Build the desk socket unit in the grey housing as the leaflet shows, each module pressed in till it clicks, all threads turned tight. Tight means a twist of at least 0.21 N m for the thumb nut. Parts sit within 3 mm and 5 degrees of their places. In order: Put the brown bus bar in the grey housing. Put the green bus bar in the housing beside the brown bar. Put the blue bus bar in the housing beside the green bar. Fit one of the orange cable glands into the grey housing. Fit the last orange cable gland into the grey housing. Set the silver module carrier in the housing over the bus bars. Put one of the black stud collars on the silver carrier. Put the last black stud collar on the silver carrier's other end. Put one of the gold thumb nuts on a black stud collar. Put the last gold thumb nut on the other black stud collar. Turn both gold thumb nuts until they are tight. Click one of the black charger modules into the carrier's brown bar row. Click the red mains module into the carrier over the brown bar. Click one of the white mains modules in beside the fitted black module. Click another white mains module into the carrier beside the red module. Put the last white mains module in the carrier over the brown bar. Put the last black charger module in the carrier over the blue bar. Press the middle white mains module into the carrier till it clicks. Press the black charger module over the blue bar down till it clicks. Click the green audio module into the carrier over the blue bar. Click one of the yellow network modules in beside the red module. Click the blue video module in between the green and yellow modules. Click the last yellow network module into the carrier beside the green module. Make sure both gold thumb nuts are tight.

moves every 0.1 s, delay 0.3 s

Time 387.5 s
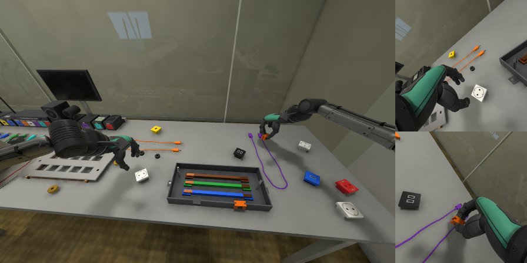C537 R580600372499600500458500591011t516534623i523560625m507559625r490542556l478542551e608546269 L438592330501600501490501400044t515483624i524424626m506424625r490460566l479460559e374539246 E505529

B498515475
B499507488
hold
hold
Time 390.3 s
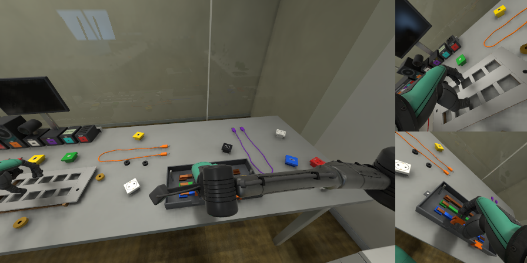C537 R498599303499600501486499599011t516534623i523560625m507559625r490542556l478542551e589552283 L348605317500600504513504401044t515483624i524424626m506424625r490460566l479460559e374520220 E505529

hold
R500500500
hold
R500502500501499500500
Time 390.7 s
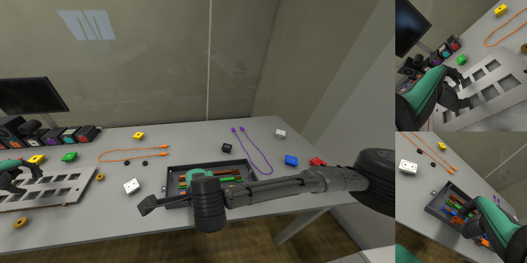C537 R495601301499600501487499599011t516534623i523560625m507559625r490542556l478542551e585554284 L348604317499600504513504401044t515483624i524424626m506424625r490460566l479460559e374520220 E505529

R500505501502499501500
R500510501
R500512501
R500513500t501518493i499491497r500501500
R500513500
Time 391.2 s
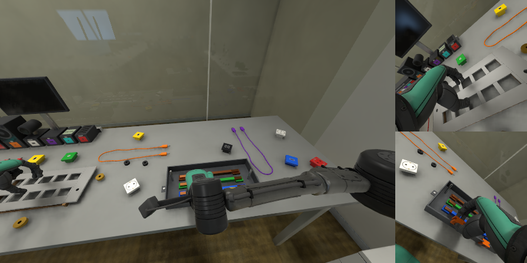C537 R495602301498600502486498599011t516534623i523560625m507559625r490542556l478542551e586554283 L348604317499600504513504401044t515483624i524424626m506424625r490460566l479460559e374520220 E505529

R500512500
R500510500
R500506500
hold
